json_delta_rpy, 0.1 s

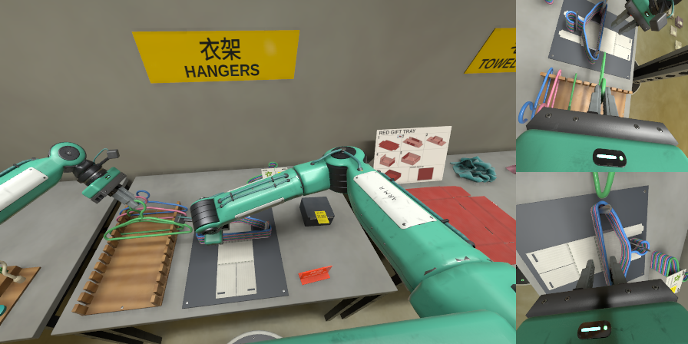R 489 94 145, 33 -1 -95, 95 0 33, 30. L 552 354 259, -19 -57 -80, -97 -1 24, 6. Base. Camera 139 -6 744, 73 -8 -68, -11 -99 0

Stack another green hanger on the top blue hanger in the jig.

{"right": {"position": {"x": -6.0, "y": 7.1, "z": 8.0}, "rotation": {"roll": 0.0, "pitch": -3.1, "yaw": 0.1}}, "left": {"position": {"x": 3.7, "y": -21.0, "z": 1.2}, "rotation": {"roll": -0.1, "pitch": 4.0, "yaw": -0.4}, "grip": 0.00}}
